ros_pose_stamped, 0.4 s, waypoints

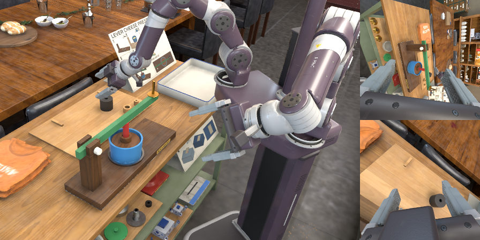R 494 -445 217, 48 -56 -67, -33 -83 46, 86. L 500 222 453, 44 -68 -59, 1 -65 76, 94. Base. Camera 914 716 947, -47 -67 -58, -85 52 9
right_pose: {position: {x: 0.4938, y: -0.4453, z: 0.2165}, orientation: {x: 0.911, y: -0.090, z: 0.291, w: 0.280}}
right_gripper: {position: 0.0855}
left_pose: {position: {x: 0.5000, y: 0.2221, z: 0.4534}, orientation: {x: 0.885, y: 0.097, z: 0.205, w: 0.405}}
left_gripper: {position: 0.0940}
base: {forward: 0.0000, left: 0.0000, turn_left: 0.000}

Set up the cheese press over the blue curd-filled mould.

right_pose: {position: {x: 0.4491, y: -0.5225, z: 0.1545}, orientation: {x: 0.847, y: -0.307, z: 0.357, w: 0.247}}
left_pose: {position: {x: 0.5000, y: 0.2217, z: 0.4536}, orientation: {x: 0.886, y: 0.097, z: 0.205, w: 0.405}}
